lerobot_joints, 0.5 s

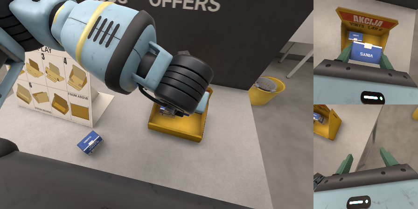R joints 146 107 -105 136 -88 69 0, 385 -396 1001, 51 28 -81, 50 -87 1, 80. L joints 135 14 -101 120 -111 81 102, 452 -7 984, 53 -6 -84, -14 -99 -1, 70. Torso joints 401. Base. Head 12 52. Camera 189 15 1299, 60 13 -79, 21 -98 0
{"right_j1.pos": 145.6, "right_j2.pos": 107.2, "right_j3.pos": -105.2, "right_j4.pos": 135.8, "right_j5.pos": -87.5, "right_j6.pos": 68.5, "right_j7.pos": 0.0, "right_grip.pos": 73, "left_j1.pos": 135.0, "left_j2.pos": 14.0, "left_j3.pos": -101.1, "left_j4.pos": 120.5, "left_j5.pos": -110.8, "left_j6.pos": 81.4, "left_j7.pos": 101.8, "left_grip.pos": 63, "t1.pos": 401.3, "forward.pos": 0.0, "left.pos": 0.0, "turn_left.pos": 0.0, "pan.pos": 11.9, "tilt.pos": 52.1}

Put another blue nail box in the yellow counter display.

{"right_j1.pos": 145.6, "right_j2.pos": 107.3, "right_j3.pos": -105.2, "right_j4.pos": 135.9, "right_j5.pos": -87.5, "right_j6.pos": 68.5, "right_j7.pos": -0.1, "right_grip.pos": 73, "left_j1.pos": 127.3, "left_j2.pos": 3.7, "left_j3.pos": -106.9, "left_j4.pos": 103.6, "left_j5.pos": -117.7, "left_j6.pos": 77.1, "left_j7.pos": 102.0, "left_grip.pos": 53, "t1.pos": 401.7, "forward.pos": -0.1, "left.pos": 0.0, "turn_left.pos": 0.0, "pan.pos": 12.0, "tilt.pos": 52.1}
